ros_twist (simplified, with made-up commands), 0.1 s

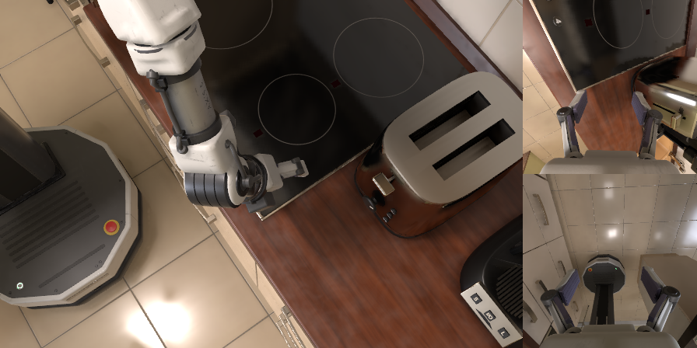R 661 -96 99, 0 0 -100, 0 -100 0, 96. L 523 494 128, -2 48 -88, 28 85 45, 73. Camera 737 317 993, -26 17 -95, 57 82 0

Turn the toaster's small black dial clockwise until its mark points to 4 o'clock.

right_twist: {linear: {x: 0.000, y: 0.001, z: 0.000}, angular: {x: 0.00, y: 0.00, z: 0.00}}
right_gripper: {position: 0.096}
left_twist: {linear: {x: 0.096, y: 0.024, z: -0.065}, angular: {x: 0.58, y: 0.08, z: -0.31}}
left_gripper: {position: 0.069}
